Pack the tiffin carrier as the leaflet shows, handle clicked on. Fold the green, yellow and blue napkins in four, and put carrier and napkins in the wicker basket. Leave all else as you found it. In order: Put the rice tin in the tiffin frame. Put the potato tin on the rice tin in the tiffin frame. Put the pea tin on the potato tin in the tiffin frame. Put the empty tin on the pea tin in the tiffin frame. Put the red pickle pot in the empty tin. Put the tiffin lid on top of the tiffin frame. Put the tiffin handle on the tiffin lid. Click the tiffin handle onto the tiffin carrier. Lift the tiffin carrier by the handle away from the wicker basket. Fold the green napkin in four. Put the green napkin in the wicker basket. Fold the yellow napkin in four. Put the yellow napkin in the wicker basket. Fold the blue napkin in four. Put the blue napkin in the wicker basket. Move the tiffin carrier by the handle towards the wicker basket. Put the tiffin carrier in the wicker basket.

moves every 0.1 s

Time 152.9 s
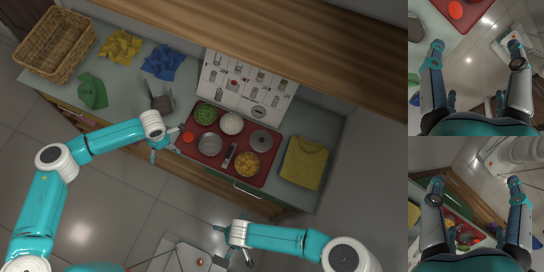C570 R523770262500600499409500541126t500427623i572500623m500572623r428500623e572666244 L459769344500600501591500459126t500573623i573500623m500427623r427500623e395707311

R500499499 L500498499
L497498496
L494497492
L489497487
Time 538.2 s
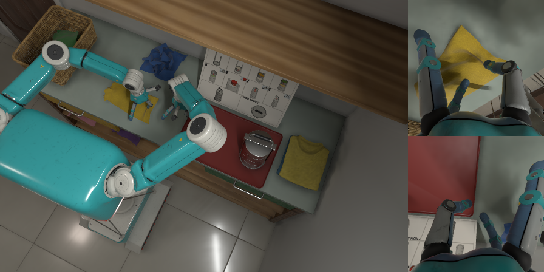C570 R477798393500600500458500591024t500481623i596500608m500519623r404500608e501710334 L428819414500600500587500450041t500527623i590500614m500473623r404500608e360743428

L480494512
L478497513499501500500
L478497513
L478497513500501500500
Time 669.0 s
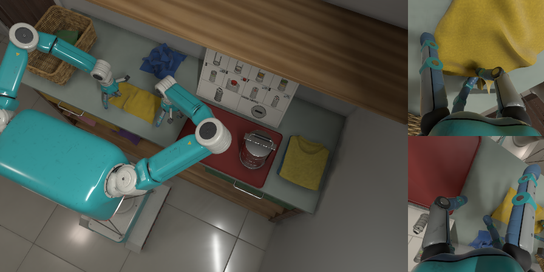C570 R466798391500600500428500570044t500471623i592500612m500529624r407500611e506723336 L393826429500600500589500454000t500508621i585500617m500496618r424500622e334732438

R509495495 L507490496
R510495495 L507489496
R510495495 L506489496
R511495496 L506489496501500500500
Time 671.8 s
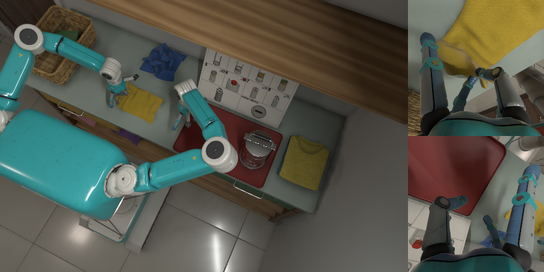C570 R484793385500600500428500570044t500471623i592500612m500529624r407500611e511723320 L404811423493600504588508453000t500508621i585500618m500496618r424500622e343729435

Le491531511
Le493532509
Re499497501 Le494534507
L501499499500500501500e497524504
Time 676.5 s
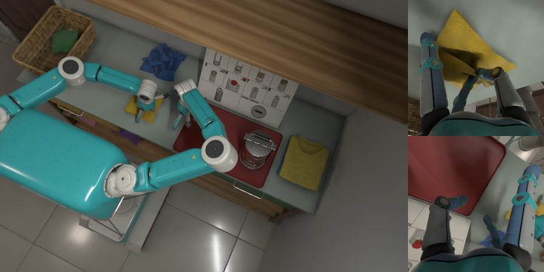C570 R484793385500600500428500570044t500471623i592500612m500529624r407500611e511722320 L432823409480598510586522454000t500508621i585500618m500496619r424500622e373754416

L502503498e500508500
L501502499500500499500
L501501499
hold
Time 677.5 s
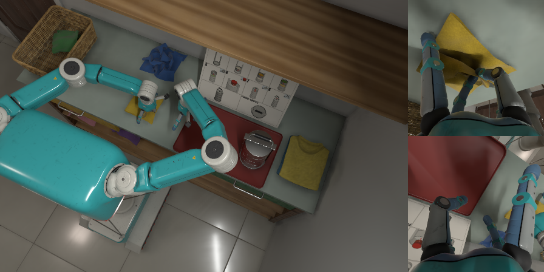C570 R484793385500600500428500570044t500471623i592500612m500529624r407500611e511722320 L433824409481598510586521454000t500508621i585500618m500496619r422500621e373757416

Lt500510502i508500494m500486505r486500491
Lt500511502m500484505r489500493
Lt500508502m500488504r491500493
Lt500502501i503500497m500495501r494500495
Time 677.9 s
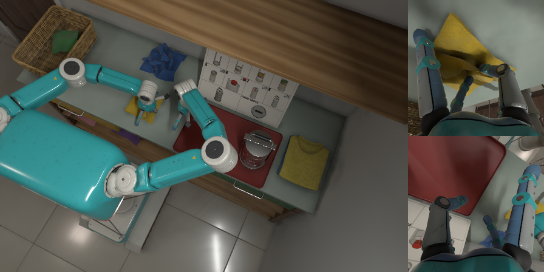C570 R484793385500600500428500570044t500471623i592500612m500529624r407500611e511722320 L433824409481598510586521454022t500518623i591500614m500483623r407500611e373757416

Li503500497m500499500
Lt500499500i504500497
Li503500497r498500498
hold
Li503500497
Li503500498
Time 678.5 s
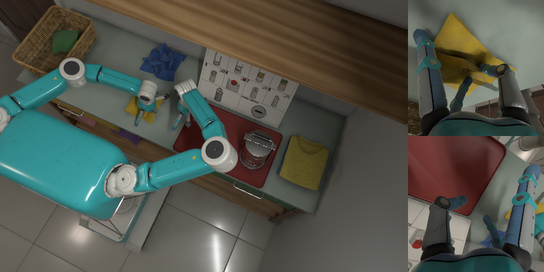C570 R484793385500600500428500570044t500471623i592500612m500529624r407500611e511722320 L433824409481598510586521454022t500518623i590500614m500482623r405500610e373757416

L500499499
L502499498499500499500
L505499496499500497500i504500496
L508499495499499496500
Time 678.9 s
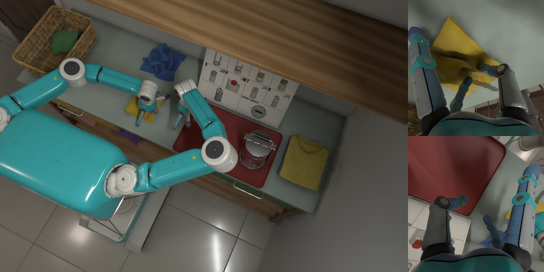C570 R484793385500600500428500570044t500471623i592500612m500529624r407500611e511722320 L434824408484598509587518454022t500518623i594500610m500482623r405500610e373757416

L510500494498499495500e500510499
L512500493497500494500e499515499
L512499494497500494500e498512499
L512496494497500494500e499506499
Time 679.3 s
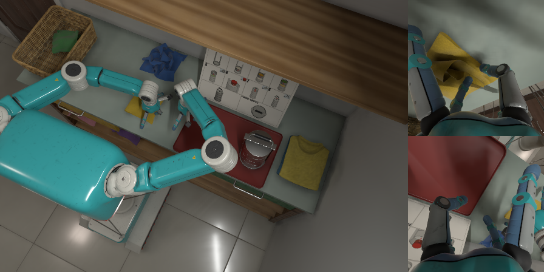C570 R484793385500600500428500570044t500471623i592500612m500529624r407500611e511722320 L440824405492600504588509454022t500518623i596500608m500482623r405500610e373761415

L510492495497500494500
L507488496498500496500
L503485499499499497500
L500484502499498498500
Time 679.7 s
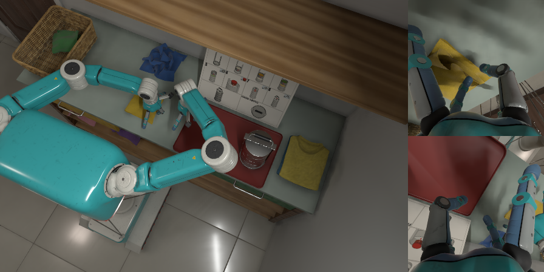C570 R484793385500600500428500570044t500471623i592500612m500529624r407500611e511722320 L443820404498600501589502455022t500518623i596500608m500482623r405500610e373760416

L496485505499497499500
L493486507500496499500
L491487509500495499500
L490487509500495500500
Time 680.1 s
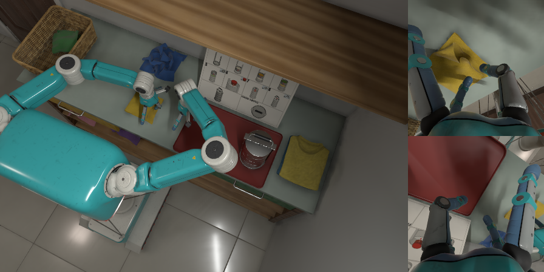C570 R484793385500600500428500570044t500471623i592500612m500529624r407500611e511722320 L440814408499600500592501460022t500518623i596500608m500482623r405500610e369757420

L490487509500495500500
L490486509500495499500
L489487509500494499500
L489489510500494500500
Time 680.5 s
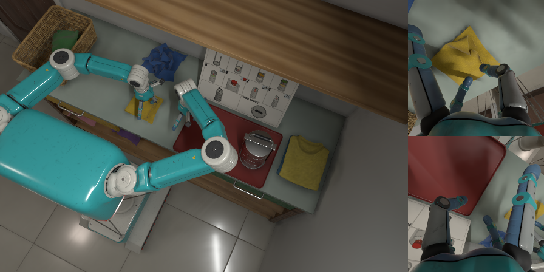C570 R484793385500600500428500570044t500471623i592500612m500529624r407500611e511722320 L435809412500600500595500468022t500518623i596500608m500482623r405500610e365755425

L489491510500495500500
L489493511500496500500
L488495511500496500500
L487495512500496500500
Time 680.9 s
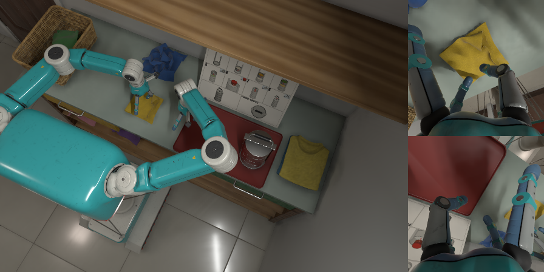C570 R484793385500600500428500570044t500471623i592500612m500529624r407500611e511722320 L430807417500600500597500474022t500518623i596500608m500482623r405500610e360753429

L487495512500497500500
L487496512500497500500
L488496512500496501500
L488496512500496501500
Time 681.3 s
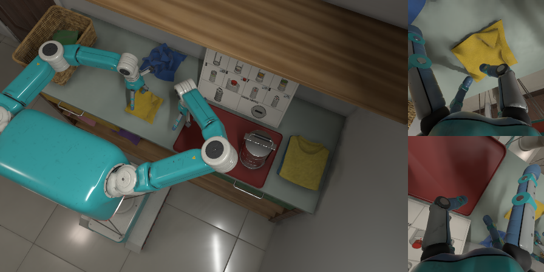C570 R484793385500600500428500570044t500471623i592500612m500529624r407500611e511722320 L425805423500600500598500480022t500518623i596500608m500482623r405500610e354752432

L488496512500496500500
L487495513500496500500
L487495512500496500500
L487496511500496500500
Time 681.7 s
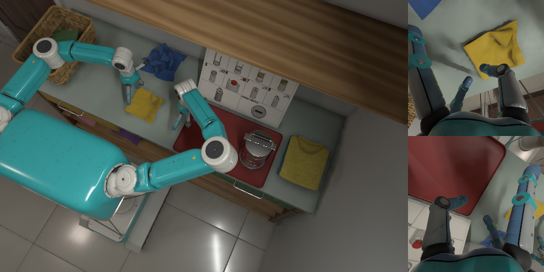C570 R484793385500600500428500570044t500471623i592500612m500529624r407500611e511722320 L420804429500600500599500486022t500518623i596500608m500482623r405500610e349752435

L488496511500496500500
L490496510500497500500
L491496508500497500500
L492497507
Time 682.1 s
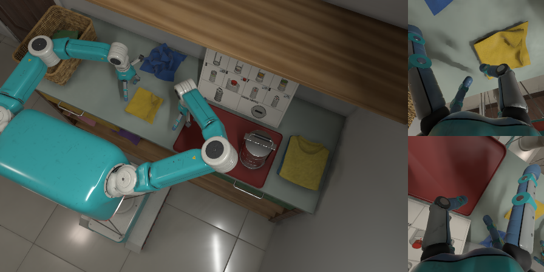C570 R484793385500600500428500570044t500471623i592500612m500529624r407500611e511722320 L416803433500600500600500491022t500518623i596500608m500482623r405500610e344751437

L494497506500498500500
L496498504
L497498502
hold
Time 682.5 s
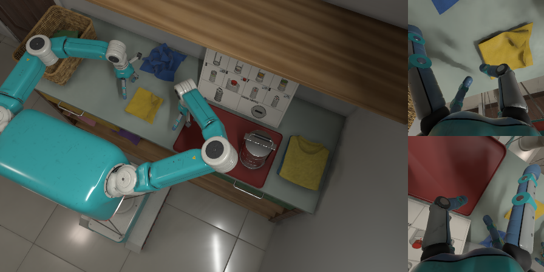C570 R484793385500600500428500570044t500471623i592500612m500529624r407500611e511722320 L414803435500600500600500492022t500518623i596500608m500482623r405500610e342751438

hold
hold
L500501498500501500500t500505500m500496500
L500503496500502500500
L500505494500503500500m500496500
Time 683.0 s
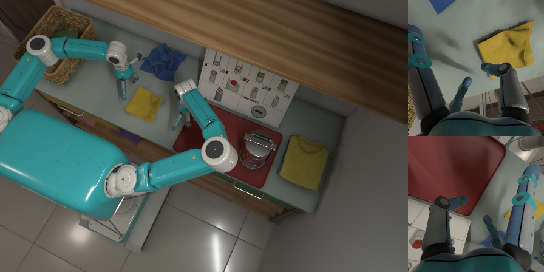C570 R484793385500600500428500570044t500471623i592500612m500529624r407500611e511722320 L414804434500600500599500490029t500522623i596500608m500479623r405500610e342751438

L500507493500505500500
L500509492500506500500
L500511491500507500500
L500512490500508500500
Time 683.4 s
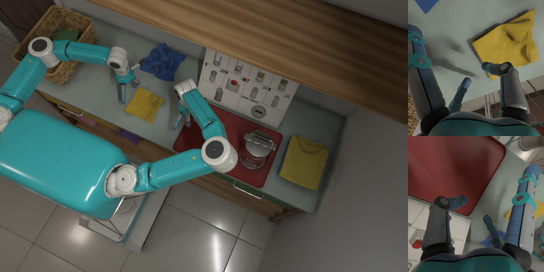C570 R484793385500600500428500570044t500471623i592500612m500529624r407500611e511722320 L414809431500600500598500480032t500523623i596500608m500477623r405500610e342754438

L500512490500508500500
L501512490500507500500
L501513490500507500500
L500514491500507499500
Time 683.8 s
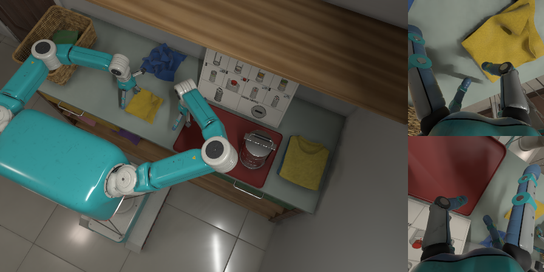C570 R484793385500600500428500570044t500471623i592500612m500529624r407500611e511722320 L415815427500600500595500470032t500523623i596500608m500477623r405500610e343757437

L499514493500506499500
L499513495500505500500
L500512496501504500500
L500510497501503500500
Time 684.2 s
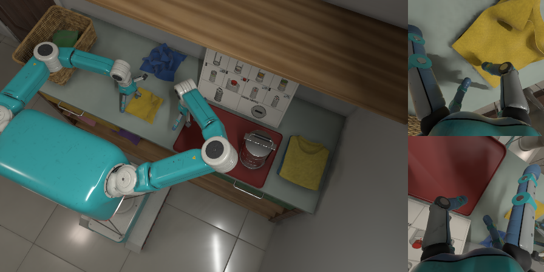C570 R484793385500600500428500570044t500471623i592500612m500529624r407500611e511722320 L415821425500600501593500463032t500523623i596500608m500477623r405500610e344761437

L500508497500503500500
L500506498
L499504498500501500500
L499501499500501500500
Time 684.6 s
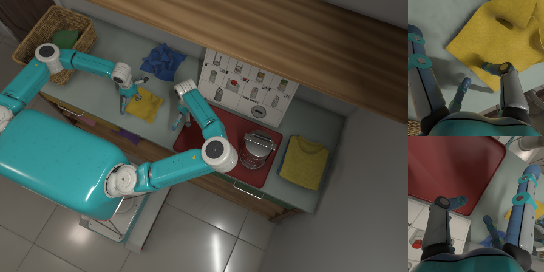C570 R484793385500600500428500570044t500471623i592500612m500529624r407500611e511722320 L415824424500600500592500460032t500523623i596500608m500477623r405500610e344762437

hold
hold
L500500499
L500502499
L500504498
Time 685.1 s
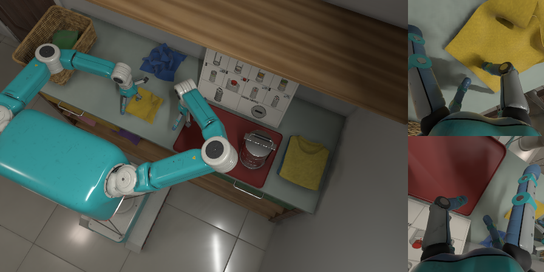C570 R484793385500600500428500570044t500471623i592500612m500529624r407500611e511722320 L415825424500600500592500460032t500523623i596500608m500477623r405500610e344763437

L500505498
L501505498
L501504498
L500503498
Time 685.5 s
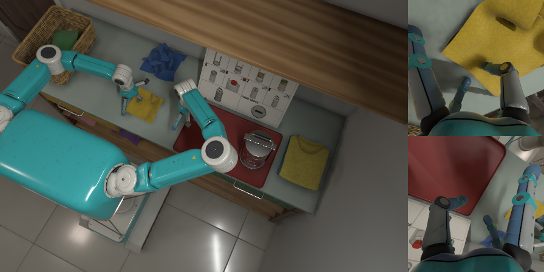C570 R484793385500600500428500570044t500471623i592500612m500529624r407500611e511722320 L415827424500600500592500460031t500522623i596500608m500477623r405500610e344764436

L500502498
hold
Lt500502501
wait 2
Lt500497501m500505500
L500501498
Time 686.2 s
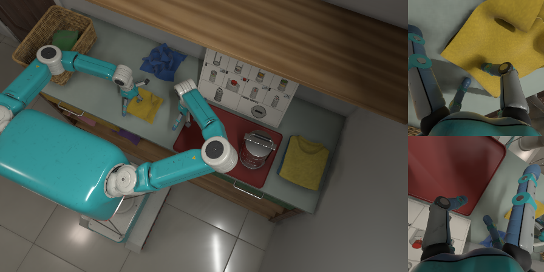C570 R484793385500600500428500570044t500471623i592500612m500529624r407500611e511722320 L415827424501600500592500460029t500521622i596500608m500478623r405500610e344764436

L501501498t500497501
L501502498t500496500m500505500
L501502498t500496500m500505500
L501501498t500496501m500505500
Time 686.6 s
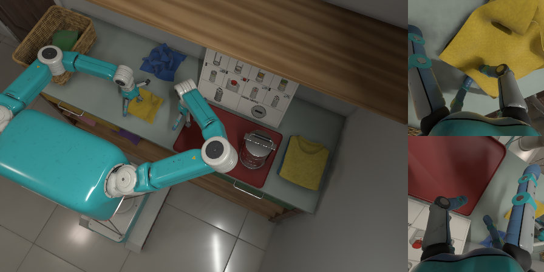C570 R484793385500600500428500570044t500471623i592500612m500529624r407500611e511722320 L417828423501600500592499460018t500515622i596500608m500484623r405500610e346765436

L500501498t500497501m500505500
L500501498t500497501m500506500r499500499
L500502498t500496500m500506499
L501502498t500495500m500507499
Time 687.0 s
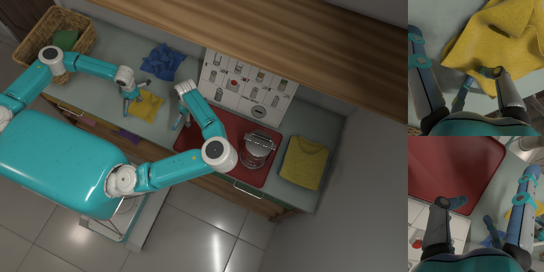C570 R484793385500600500428500570044t500471623i592500612m500529624r407500611e511722320 L417827423501600500592500460012t500512623i596500608m500486625r405500610e346764435

L502502498t500495500m500508499
L502502498t500495500m500509499
L502503497t500495500m500509498
L503503497t500494500m500511499
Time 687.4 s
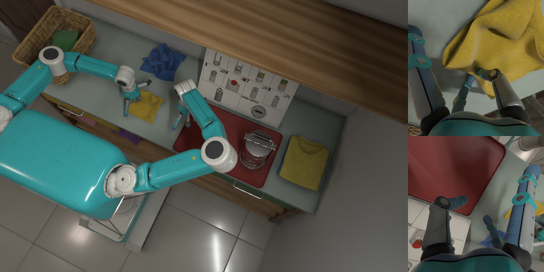C570 R483793385500600500428500570044t500471623i592500612m500529624r407500611e511722320 L418827422500600501592501460005t500507624i596500608m500488626r406500610e347764435

Lt500494499m500510500
Lt500493499m500506497
Lt500487493i499500502m500524486r499500499
Lt500479484i497500503m500539472r502500501
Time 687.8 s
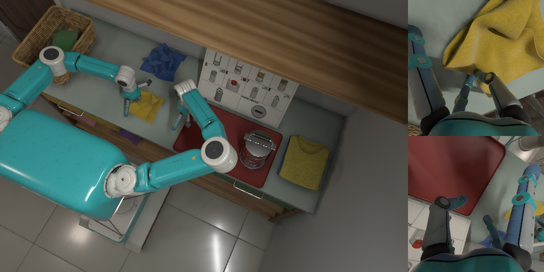C570 R483793385500600500428500570044t500471623i592500612m500529624r407500611e511722320 L418827422499600501592501460000t500501624i596500608m500488627r406500610e348764435

Lt500473476i495500504m500550458r504500503
Lt500474477i495500504m500549459r505500504
Li495500504r504500503
Li495500504r503500502
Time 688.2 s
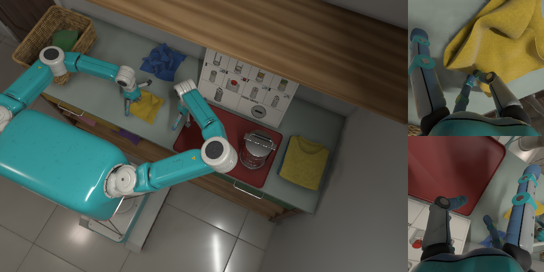C570 R483793385500600500428500570044t500471623i592500612m500529624r407500611e511722320 L418827422500600501592501460000t500501623i591500613m500491628r413500616e348764435

Li494500504m500547458
L501504498i494500504
L501501498i494500504r499500499
L501497498i494500503
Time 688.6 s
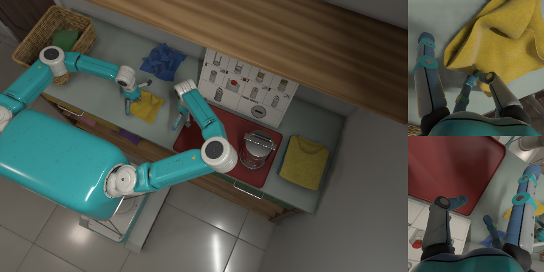C570 R484793385500600500428500570044t500471623i592500612m500529624r407500611e511722320 L418826422500600501592501460000t500501623i585500617m500491628r417500619e348764435

L500493498i494500503
L500487499i495500503r497500498
L501483499i495500503
L501481499
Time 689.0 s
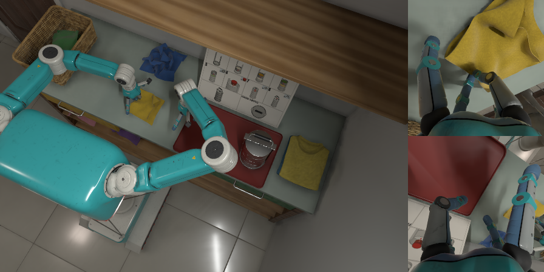C570 R484793385500600500428500570044t500471623i592500612m500529624r407500611e511722320 L419822422500600500592500460000t500501623i579500621m500491628r419500620e348762435

L500480499i498500501
L499480499
L499481500
L499481500
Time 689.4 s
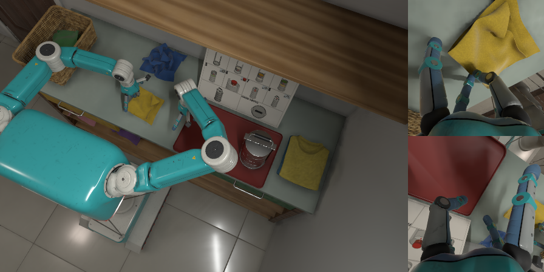C570 R484793385500600500428500570044t500471623i592500612m500529624r407500611e511722320 L419814422500600500592500460000t500501623i576500622m500491628r418500620e348757435

L499481500i499500500
L498481500
L498481500
L497481500
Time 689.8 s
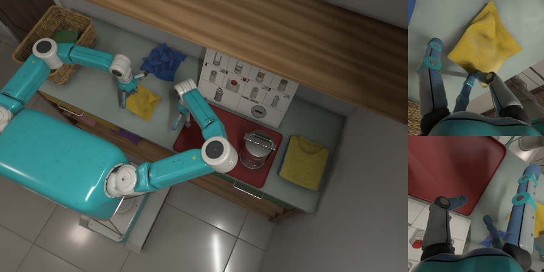C570 R484793385500600500428500570044t500471623i592500612m500529624r407500611e511722320 L418806422500600500592500460000t500501623i575500622m500491628r418500619e347753436

L496481501500499500500
L495482502
L495483502500498500500
L494482502
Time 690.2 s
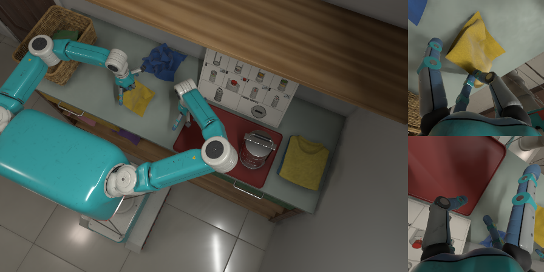C570 R484793385500600500428500570044t500471623i592500612m500529624r407500611e511722320 L416799423500600500592500462000t500501623i575500622m500491628r418500619e345749437

L493482502500498500500
L492483502
L492483502499498500500
L493483502
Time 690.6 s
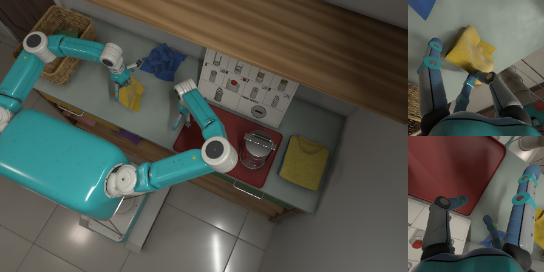C570 R484793385500600500428500570044t500471623i592500612m500529624r407500611e511722320 L413792424500600499593499464000t500501623i575500622m500491628r418500619e342745438

L494485502500499500500
L495487502500499500500
L495489501500499500500
L496491501500499500500
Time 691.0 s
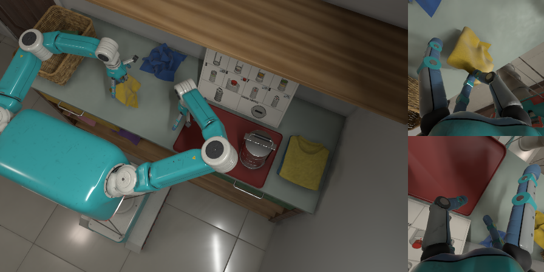C570 R484793385500600500428500570044t500471623i592500612m500529624r407500611e511722320 L411787425501600499594499465000t500501623i575500622m500491628r417500619e340742438

L497493500
hold
L499498500
hold
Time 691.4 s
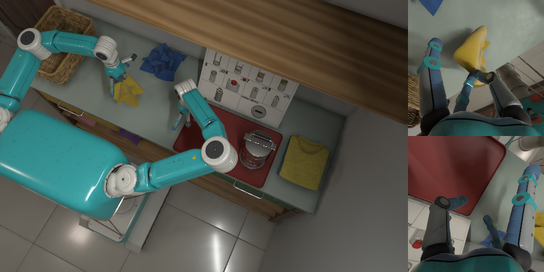C570 R484793385500600500428500570044t500471623i592500612m500529624r407500611e511722320 L410785425501600499594499466000t500501623i575500622m500491628r417500619e339742438

hold
hold
hold
hold
